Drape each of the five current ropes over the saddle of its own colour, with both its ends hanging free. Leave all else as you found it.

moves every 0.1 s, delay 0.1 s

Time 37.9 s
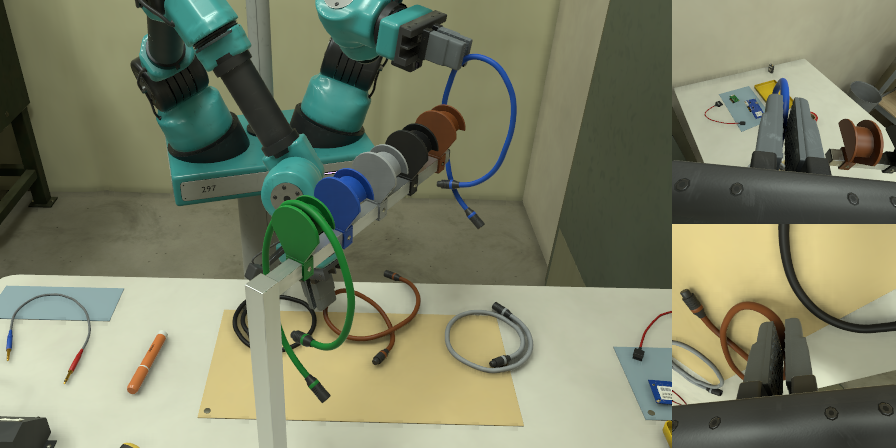C534 R492677461524595479425532559007 L540576473578512439439500421007

hold
R503501495498500505500
R506504490497500511500
R509508487496500515500
R510511485495501517500
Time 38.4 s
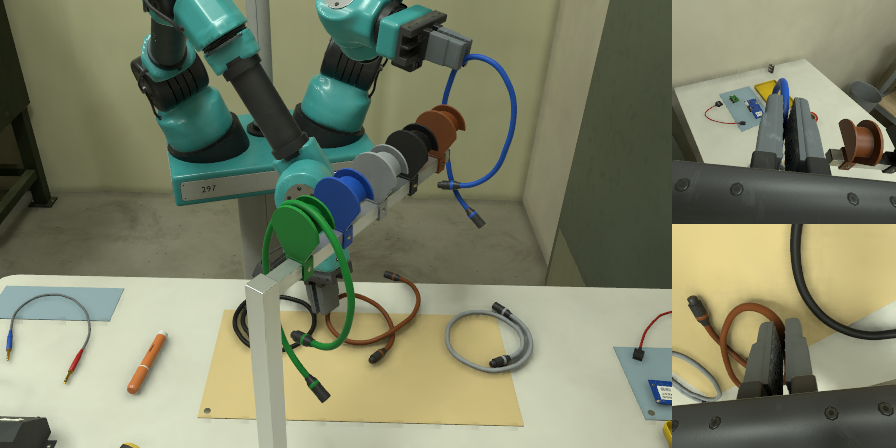C534 R493678458514596476422525558007 L540576473578512439439500421007

R509512485494501517500
R508513488495500514500
R505511492497500510500
R503508495498500506537
hold
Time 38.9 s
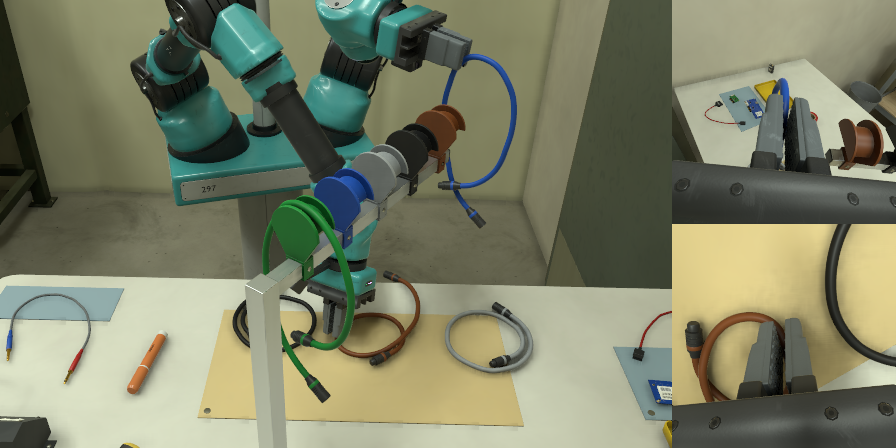C534 R497685452489595469418509557008 L540576473578512439439500421007

hold
R500501500
R500501500
hold
R500498500
